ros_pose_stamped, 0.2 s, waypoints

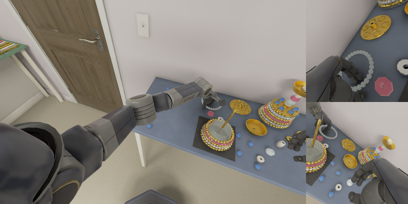R 402 -329 215, 0 0 -100, 100 0 0, 19, tips 15 30 125, 24 64 125, 7 64 125, -10 40 66, -21 39 60. L 678 -87 15, 0 0 -100, -87 50 0, 24, tips 15 -27 124, 23 -66 125, 6 -66 125, -10 -41 66, -21 -39 60. Base. Camera 105 26 630, 60 23 -76, 36 -93 0
right_pose: {position: {x: 0.4020, y: -0.3294, z: 0.2147}, orientation: {x: 0.706, y: 0.708, z: 0.000, w: 0.001}}
right_gripper: {position: 0.0191}
right_thumb: {thumb_x: 0.0148, thumb_y: 0.0297, thumb_z: 0.1247}
right_index: {index_x: 0.0237, index_y: 0.0636, index_z: 0.1251}
right_middle: {middle_x: 0.0065, middle_y: 0.0639, middle_z: 0.1253}
right_ring: {ring_x: -0.0098, ring_y: 0.0399, ring_z: 0.0660}
right_little: {little_x: -0.0210, little_y: 0.0387, little_z: 0.0599}
left_pose: {position: {x: 0.6784, y: -0.0871, z: 0.0148}, orientation: {x: -0.500, y: 0.866, z: -0.001, w: 0.001}}
left_gripper: {position: 0.0237}
left_thumb: {thumb_x: 0.0147, thumb_y: -0.0272, thumb_z: 0.1244}
left_index: {index_x: 0.0234, index_y: -0.0658, index_z: 0.1250}
left_middle: {middle_x: 0.0063, middle_y: -0.0662, middle_z: 0.1249}
left_ring: {ring_x: -0.0097, ring_y: -0.0407, ring_z: 0.0658}
left_little: {little_x: -0.0210, little_y: -0.0387, little_z: 0.0599}
base: {forward: 0.0000, left: 0.0000, turn_left: 0.000}

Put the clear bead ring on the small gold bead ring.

right_pose: {position: {x: 0.4024, y: -0.3288, z: 0.2147}, orientation: {x: 0.701, y: 0.713, z: 0.003, w: 0.002}}
right_gripper: {position: 0.0189}
right_thumb: {thumb_x: 0.0149, thumb_y: 0.0303, thumb_z: 0.1248}
right_middle: {middle_x: 0.0074, middle_y: 0.0639, middle_z: 0.1254}
right_ring: {ring_x: -0.0098, ring_y: 0.0409, ring_z: 0.0658}
right_little: {little_x: -0.0208, little_y: 0.0386, little_z: 0.0600}
left_pose: {position: {x: 0.6788, y: -0.0870, z: 0.0143}, orientation: {x: -0.497, y: 0.868, z: -0.002, w: 0.001}}
left_gripper: {position: 0.0142}
left_thumb: {thumb_x: 0.0147, thumb_y: -0.0327, thumb_z: 0.1244}
left_index: {index_x: 0.0234, index_y: -0.0628, index_z: 0.1250}
left_middle: {middle_x: 0.0063, middle_y: -0.0622, middle_z: 0.1249}
left_little: {little_x: -0.0208, little_y: -0.0387, little_z: 0.0600}
base: {forward: 0.0001, left: -0.0003, turn_left: 0.000}
